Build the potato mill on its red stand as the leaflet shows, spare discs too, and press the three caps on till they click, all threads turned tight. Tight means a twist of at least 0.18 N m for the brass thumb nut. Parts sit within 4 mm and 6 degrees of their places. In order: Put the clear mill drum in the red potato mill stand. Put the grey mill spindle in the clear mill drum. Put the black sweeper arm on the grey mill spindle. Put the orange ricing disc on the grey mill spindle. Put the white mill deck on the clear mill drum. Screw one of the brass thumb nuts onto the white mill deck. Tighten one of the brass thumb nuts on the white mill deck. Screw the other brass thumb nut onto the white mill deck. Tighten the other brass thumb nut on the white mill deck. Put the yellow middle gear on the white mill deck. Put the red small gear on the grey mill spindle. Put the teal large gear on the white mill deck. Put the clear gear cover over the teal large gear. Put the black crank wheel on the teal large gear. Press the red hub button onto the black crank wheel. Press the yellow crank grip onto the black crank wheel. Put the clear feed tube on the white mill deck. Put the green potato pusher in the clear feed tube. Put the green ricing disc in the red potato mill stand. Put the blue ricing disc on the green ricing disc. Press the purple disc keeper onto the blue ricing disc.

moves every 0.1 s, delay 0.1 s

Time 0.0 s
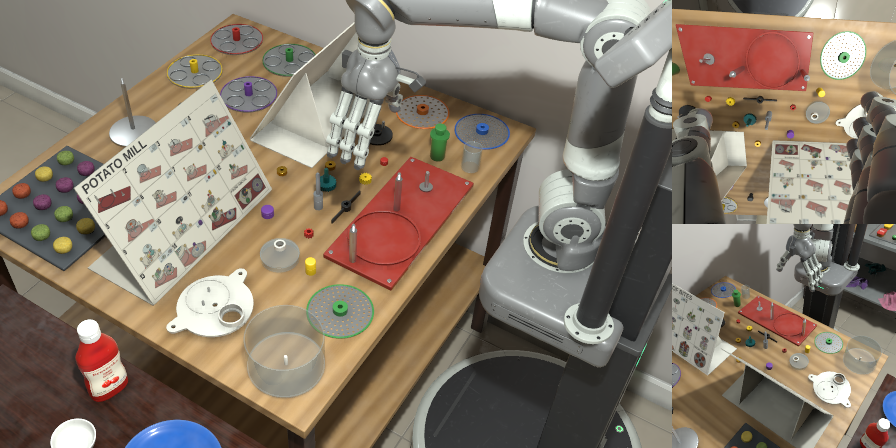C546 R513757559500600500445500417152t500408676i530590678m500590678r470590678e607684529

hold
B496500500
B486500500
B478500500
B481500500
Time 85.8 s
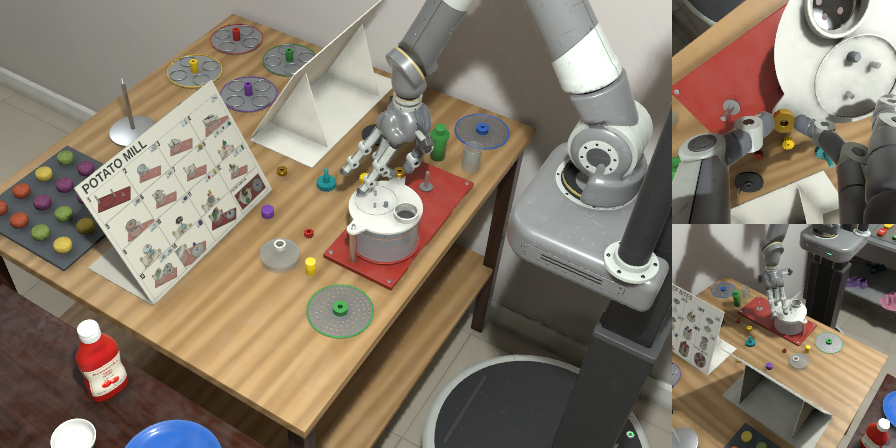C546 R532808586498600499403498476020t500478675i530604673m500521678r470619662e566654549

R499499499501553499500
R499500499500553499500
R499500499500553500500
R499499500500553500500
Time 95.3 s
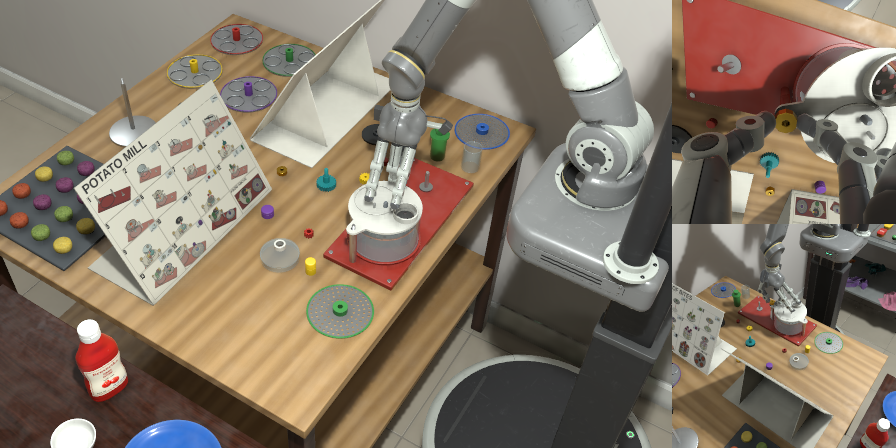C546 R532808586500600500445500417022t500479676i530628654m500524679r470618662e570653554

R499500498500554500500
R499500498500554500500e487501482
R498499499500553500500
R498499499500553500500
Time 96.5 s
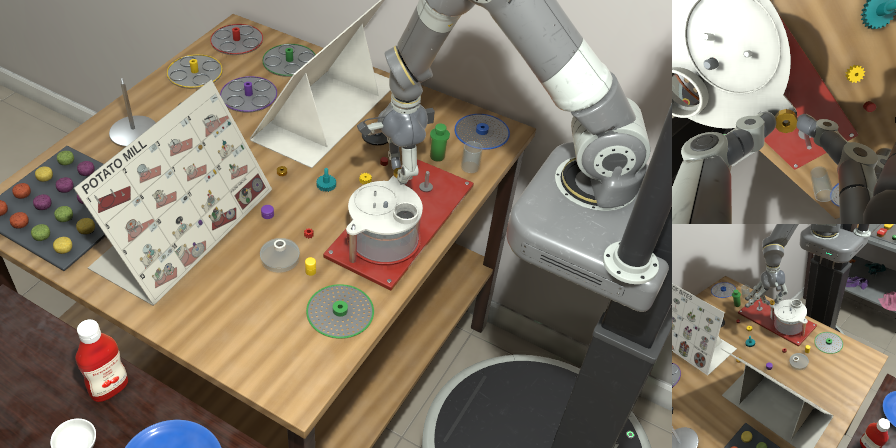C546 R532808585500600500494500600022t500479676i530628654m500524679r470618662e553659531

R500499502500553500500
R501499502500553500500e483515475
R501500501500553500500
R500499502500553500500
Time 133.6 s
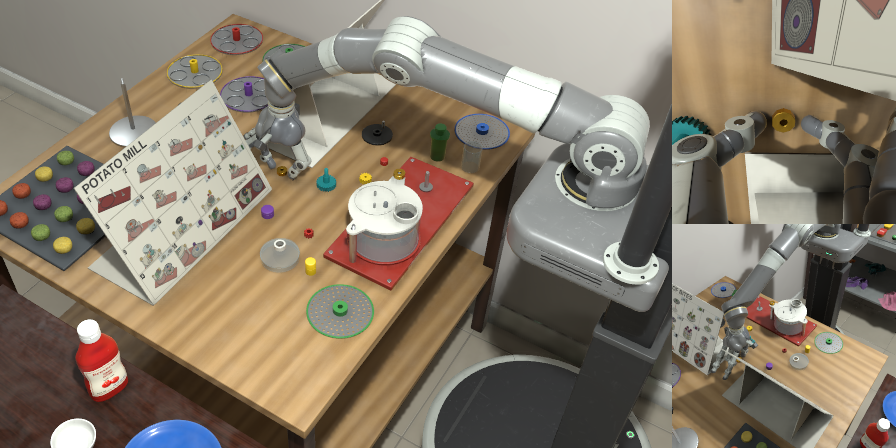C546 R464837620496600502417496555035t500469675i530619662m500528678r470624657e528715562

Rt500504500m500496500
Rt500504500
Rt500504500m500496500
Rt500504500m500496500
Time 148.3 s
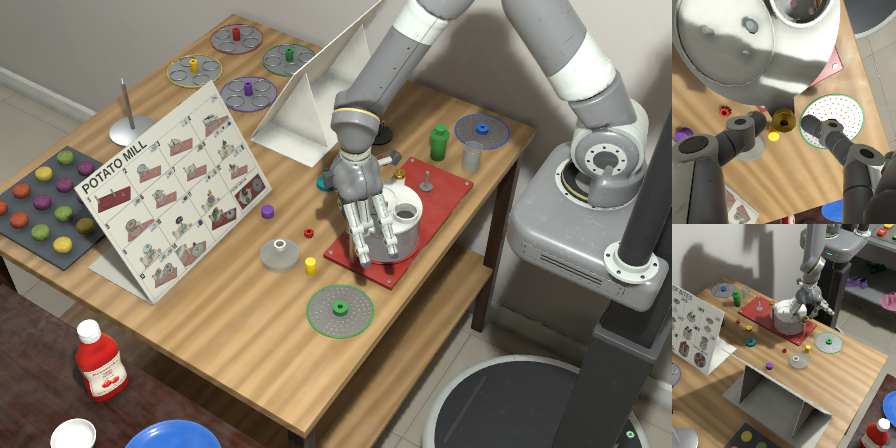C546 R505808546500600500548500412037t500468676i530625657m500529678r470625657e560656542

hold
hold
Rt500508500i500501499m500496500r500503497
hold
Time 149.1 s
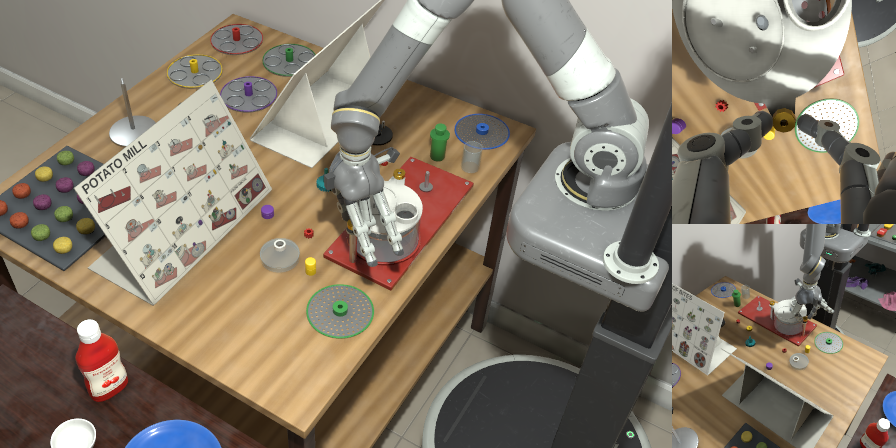C546 R505808546500600500549500413024t500476676i530626656m500523679r470626656e560656542

Rt500509499m500494499r500503497
Rt500510498m500493499
Rt500510497
R501500499t500511496m500492498
R501500499t500511495
Rt500510495
R501500499500504499500t500508495
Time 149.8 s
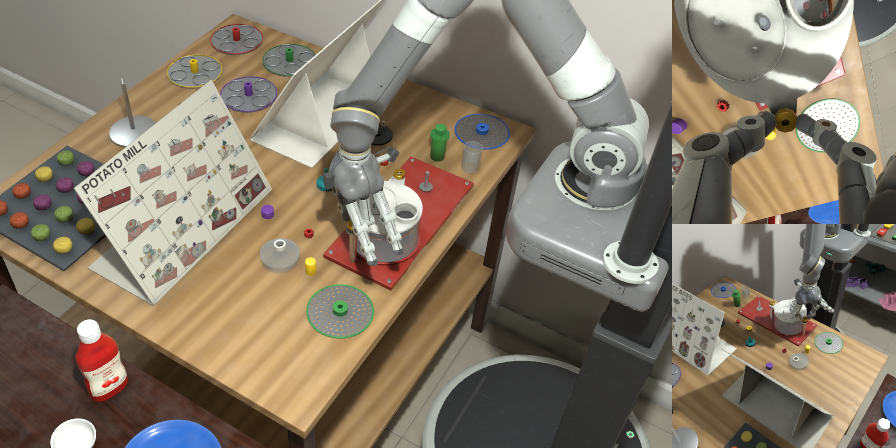C546 R505808547499600500548500413020t500479676i530626656m500523679r470628654e560656542

R501500499500523499500
R501500499500545500500
R501499499500554500500e497499479
R501499499500555500500
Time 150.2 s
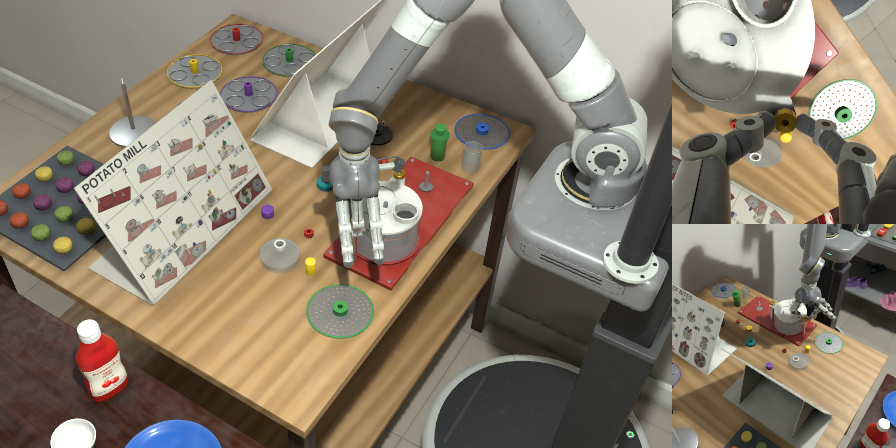C546 R505808547500600500493500400020t500479675i530626656m500522679r470628654e558656537

R501499499500556500500
R500499499500556500500
R500499498500555500500
R500499498500555500500e496502476
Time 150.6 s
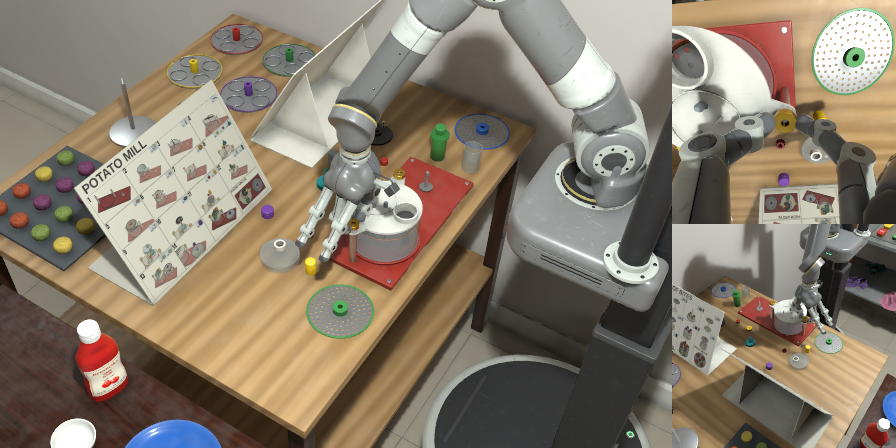C546 R506808547500600499420500440020t500478675i530626656m500522679r470628654e557656529

R499499499500555500500
R499499499501555500500
R499499499501556500500
R499499499500555500500
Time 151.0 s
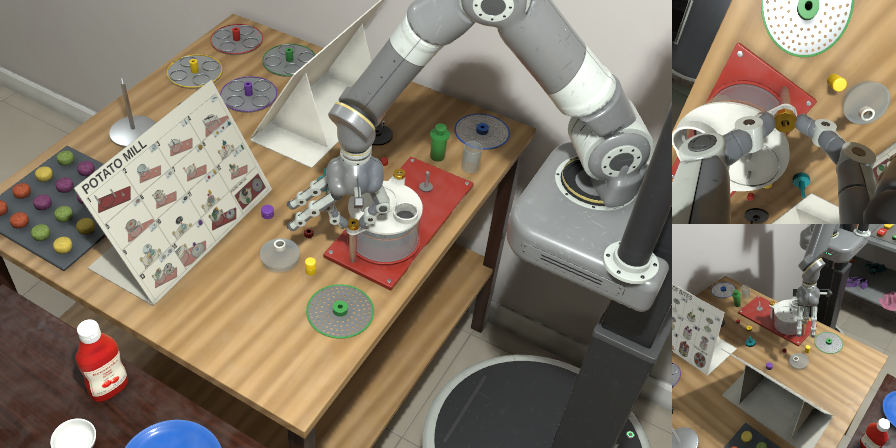C546 R506808547500600500402500522020t500478675i530626656m500522679r470628654e555658518

R498499499500555500500
R498499500500555500500e495508473
R498499500500556500500
R498499500500556500500
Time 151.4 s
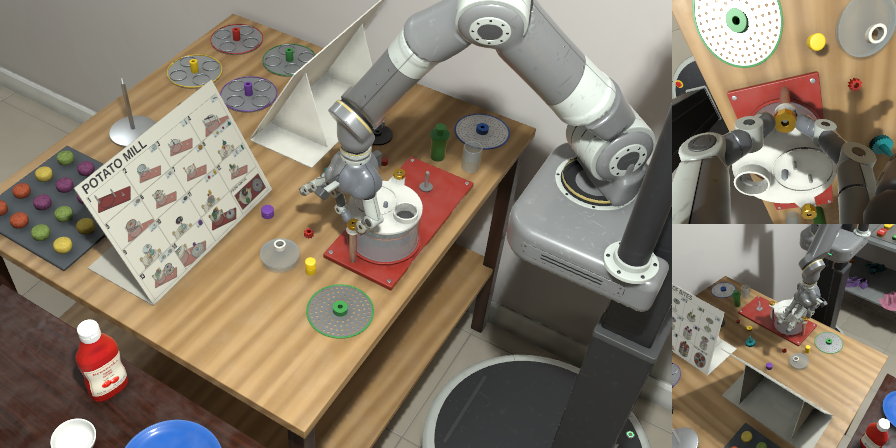C546 R506808546500600500453501588020t500479675i530626656m500522679r470628654e552661508

R499499501500555500500
R499499501500555500500
R499499501501555500500e495516470
R499499501501555500500
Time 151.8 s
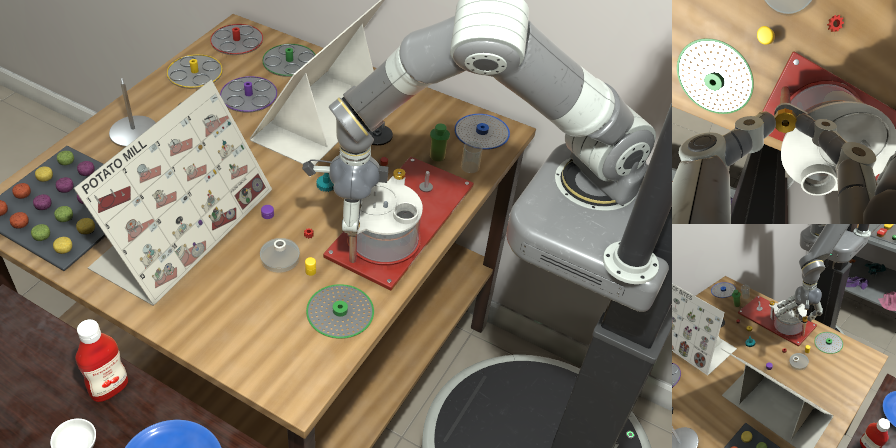C546 R506808546500600500536500593020t500479675i530626656m500522679r470628654e550667496

R500499501500555500500
R500500501500555500500
R500500501500555500500
R501499501500555500500e496525472
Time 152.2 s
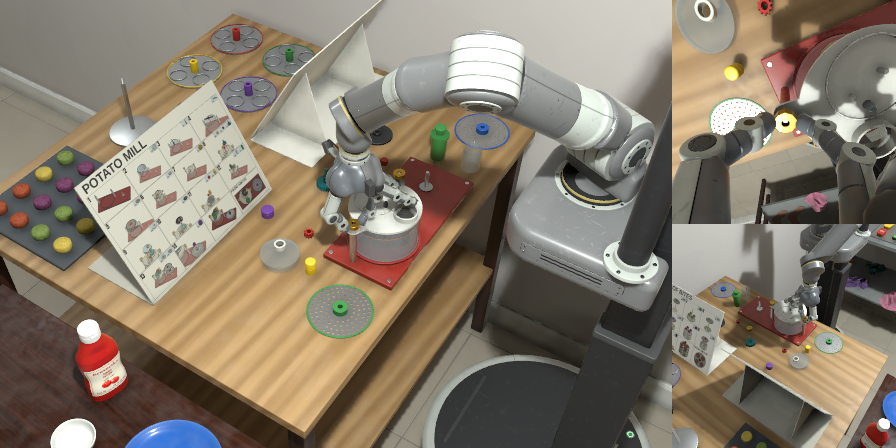C546 R505808546500600500594500533020t500479675i530626656m500523680r470628654e548675484

R501499501500555500500
R501500501500554500500
R501500500500554500500
R501499500500555499500
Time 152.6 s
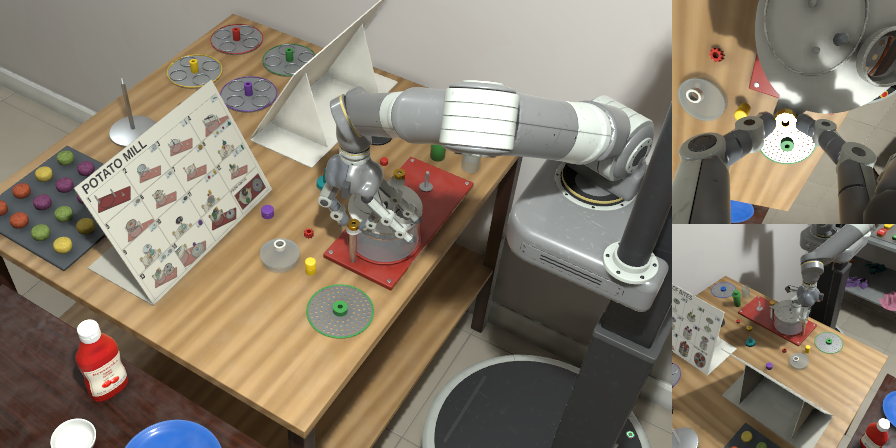C546 R505808547500600500587500450020t500479675i530626656m500523680r470628654e546687473

R501499500500555499500
R501500499500551500500
R501500499500530500500
R501499499500509500500
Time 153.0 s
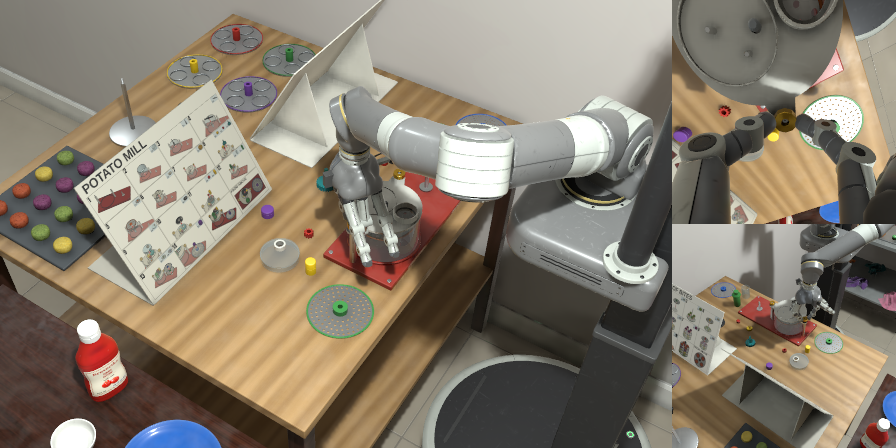C546 R505808547500600500534500406020t500479675i530626656m500522680r470628654e545698466

hold
hold
Rt500500501m500497499
Rm500499499
Rt500499500m500501500r500501500
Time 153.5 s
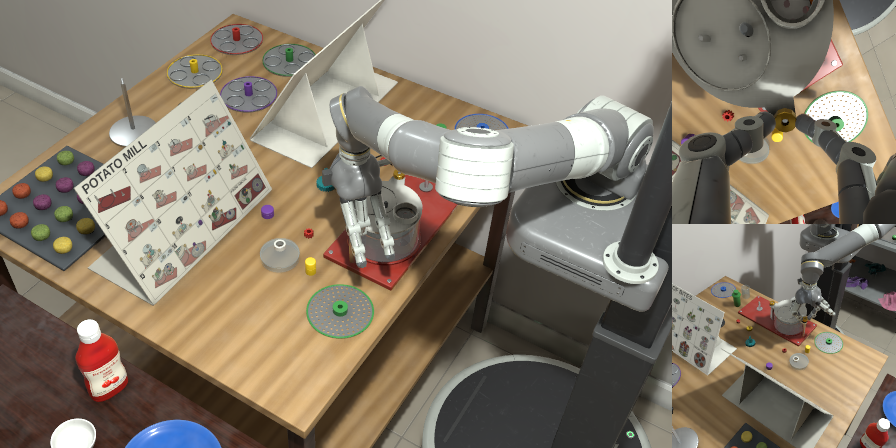C546 R505808547500600500533500406022t500477676i530626656m500522679r470628654e545698466

R500500499500496500500t500499499m500502500
R500501500500477500500t500498499m500504500
R500500500499456500500t500497499m500505500r500500501
R501500500500448500500t500492500m500507499r500499502
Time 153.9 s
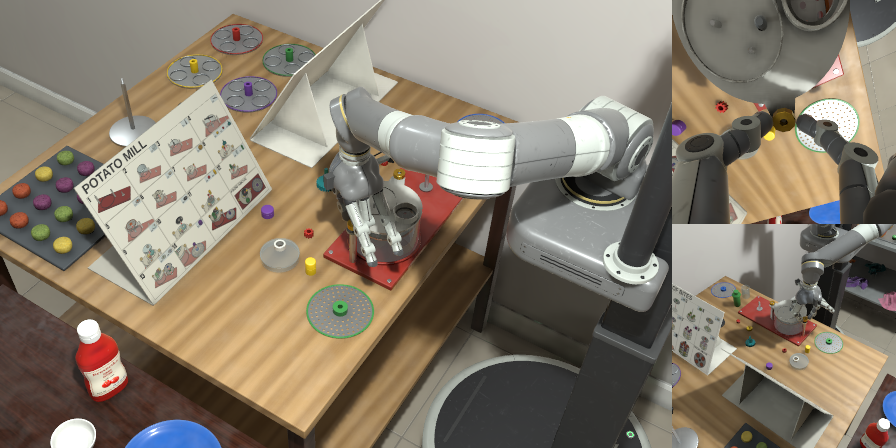C546 R505808546500600500564500423028t500474675i530626656m500526679r470629653e545692469

R501500501500447500500t500491500i500499501m500504499r500497503
R500499500500446500500t500495500r500497503
R499499500500445500500t500499500e504475521
R500499501500445500500m500499500
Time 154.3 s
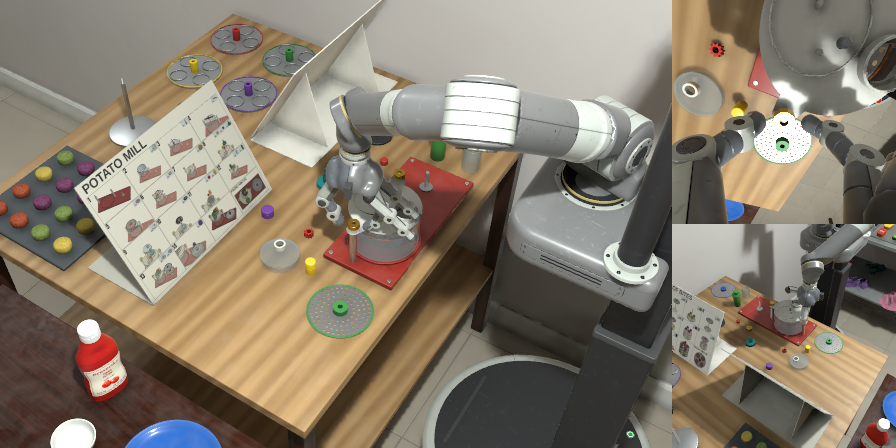C546 R505808546500600500600500497039t500468675i530625656m500530678r470626656e547680479

R500499500500444500500r500499501
R500500500500444500500
R501500500500445500500
R501499500500445500500e505481526
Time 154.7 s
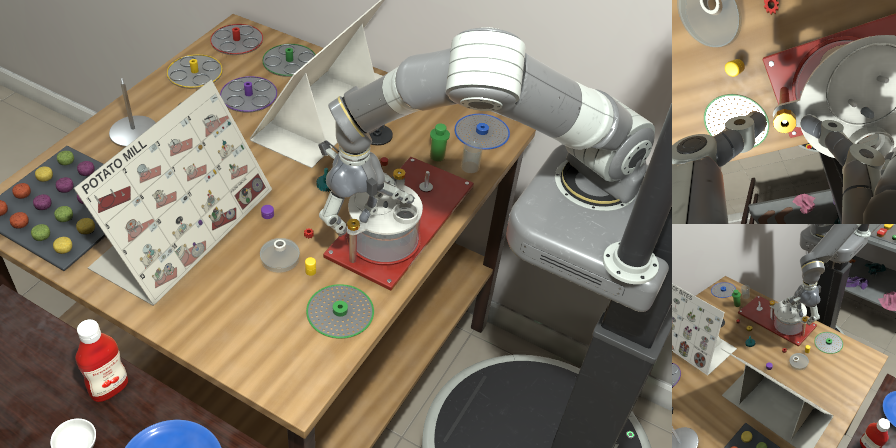C546 R506808546500600500566500575037t500469675i530625656m500529678r470625657e549670491

R500499500500444500500
R500500500500445500500
R500500501499445500500
R500499501499445500500e504489525
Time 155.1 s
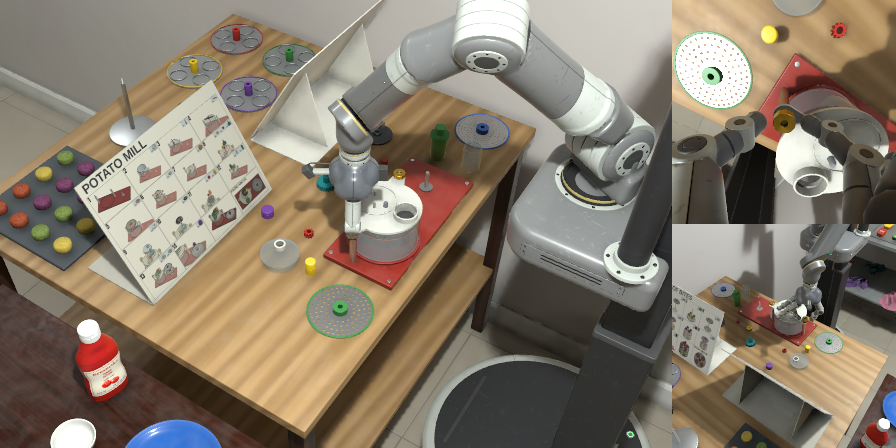C546 R506808546500600500484500599037t500469675i530625656m500529678r470625657e551663504

R500499500500445500500
R501500499500445500500
R501500500500445500500
R500499501500444500500
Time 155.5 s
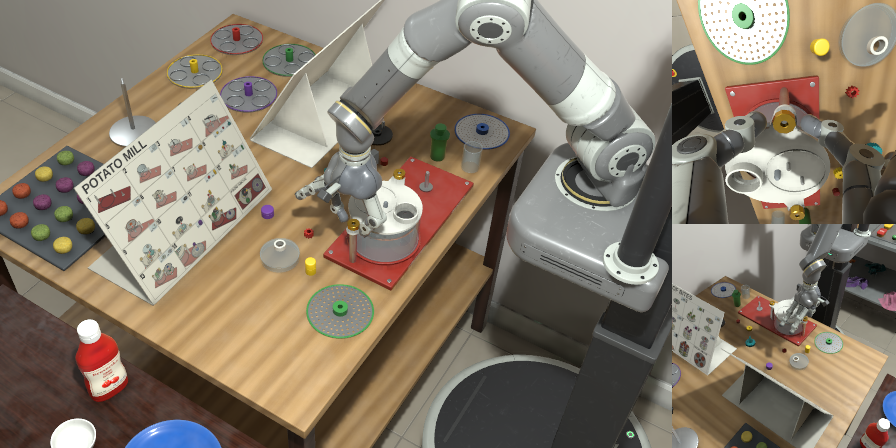C546 R506808546500600500414500551037t500469675i530625656m500529678r470625657e554659514

R500500500500445500500
R500500500500445500500
R501500501500445500500e503497520
R500499501499445500500
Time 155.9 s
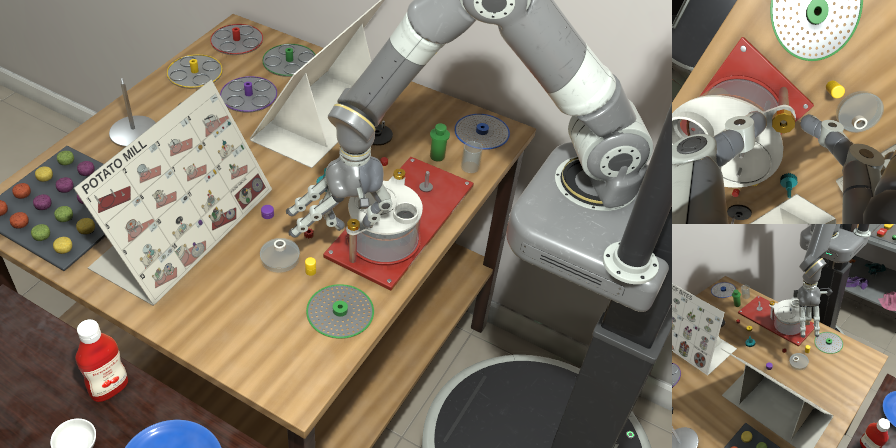C546 R506808547500600500406500467037t500469675i530625656m500529678r470625657e556657524

R500500500499445499500
R500500500500445500500
R500500500500445500500
R501500500500445500500
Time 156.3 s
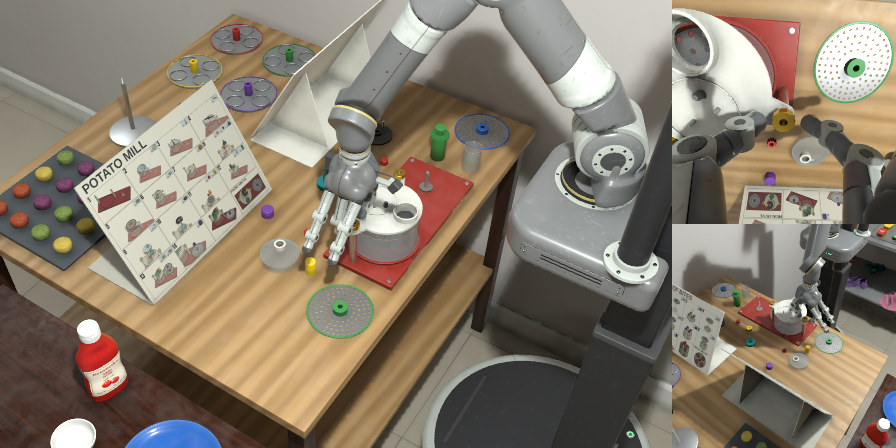C546 R506808546500600500465500406037t500469675i530625656m500529678r470625657e558656534

R500500500500445500500e504500517
R500500500500445500500
R500500500500444500500
R500500501500444500500
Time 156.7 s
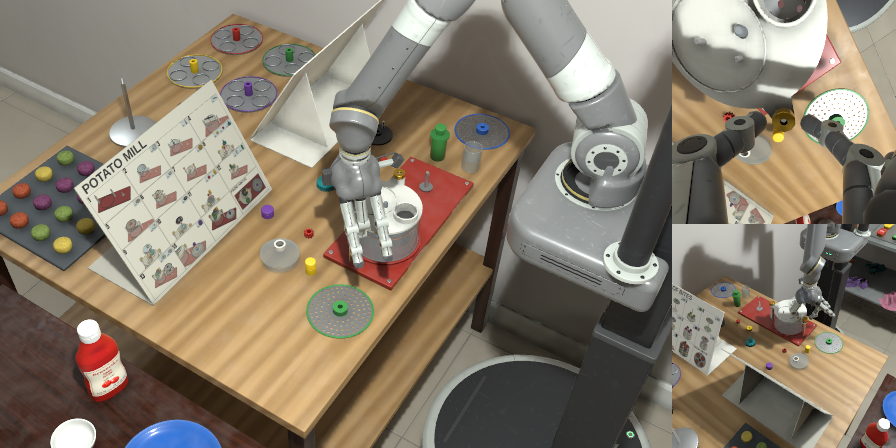C546 R506808546500600500550500413037t500469675i530625656m500529678r470625657e560656542

R500500501499447500500e503502517
R500500500499465500500
R500500499500487500500
hold
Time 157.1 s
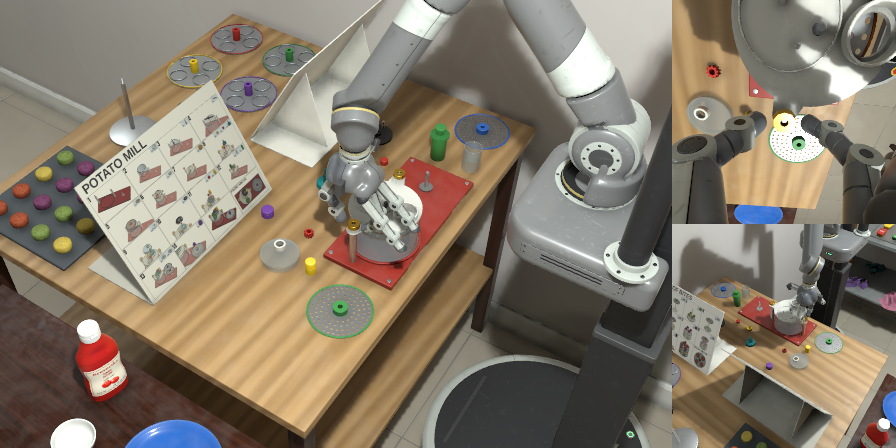C546 R506808546500600500587500451037t500469675i530625656m500529678r470625657e561657547

hold
Rt500505501i500501499m500494500r500503497
Rt500506501m500495500
Rt500507501m500495500
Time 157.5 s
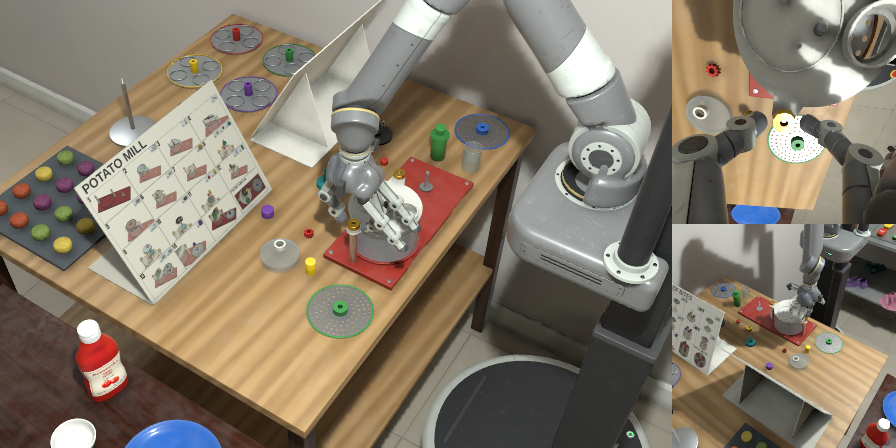C546 R506808546500600500587500451030t500472676i530625656m500525678r470626656e561657547

Rt500508500m500495500r500503497
Rm500495500
Rm500496500
Rt500506499m500494499
Rt500508498m500493498
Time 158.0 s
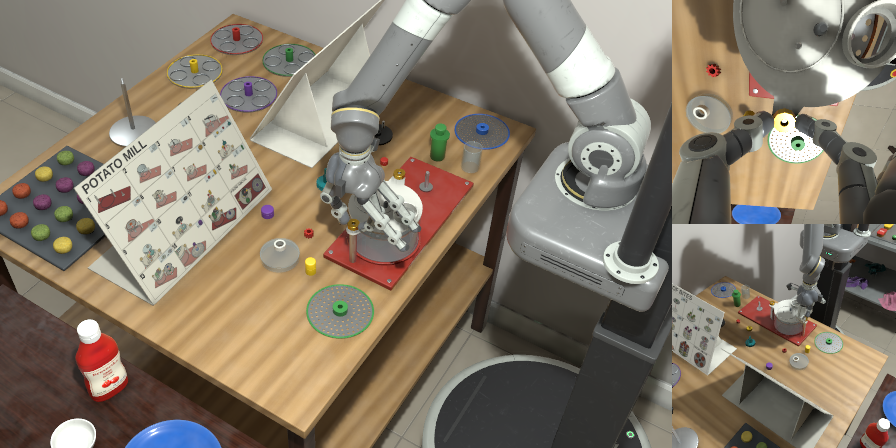C546 R505808546500600500587500451020t500478677i530626656m500522679r470628654e561657547

Rt500510497m500492497
Rt500511496
Rt500512496
Rt500512495
R501500500500504500500
R501500500500524500500
R501500499500545500500
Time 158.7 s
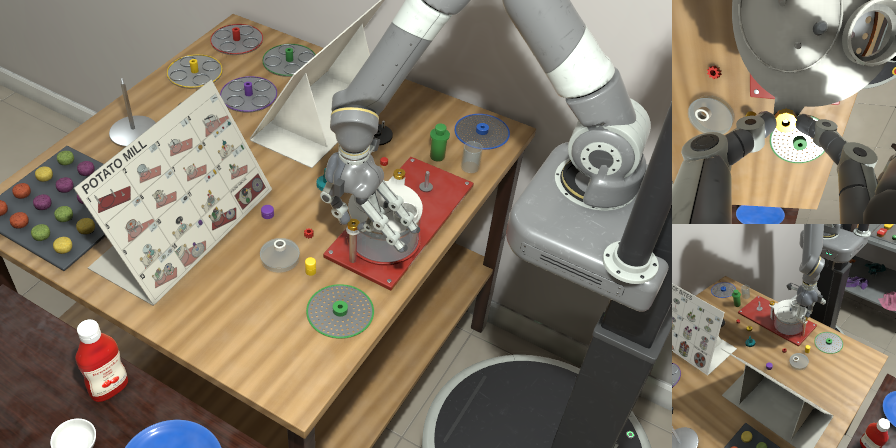C546 R505808547500600500578500438020t500480676i530626656m500523679r470628654e560657546

R501499499500554500500
R501499499500556500500
R501500498500556500500
R501500498500556500500e496499477
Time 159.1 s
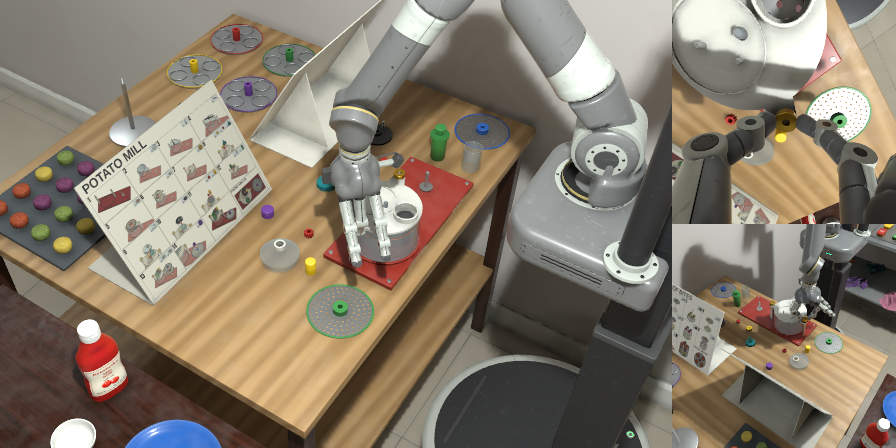C546 R506808547500600500505500400020t500480676i530626656m500523679r470628654e559656538

R500499498500555500500
R499499498500555500500
R499499498500556500500
R499499498500556500500
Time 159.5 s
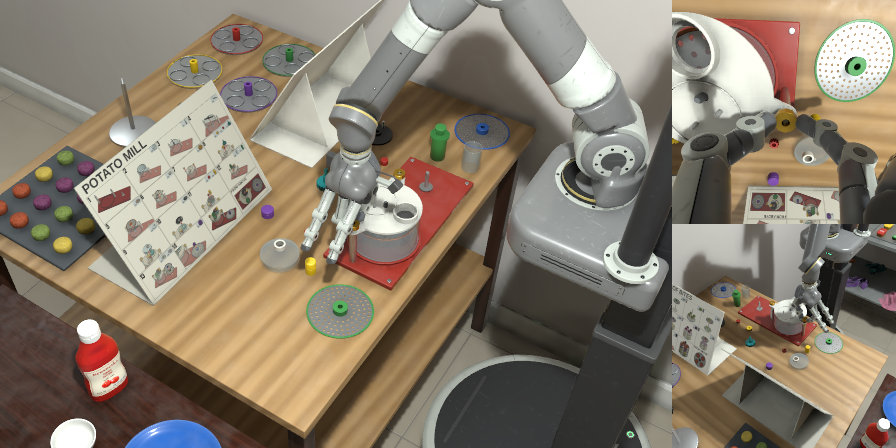C546 R506808547500600500427500432020t500479676i530626656m500523679r470628654e557656529

R498499498500555500500
R498499499500555500500e495504475
R498499499500555500500
R498499499501556500500
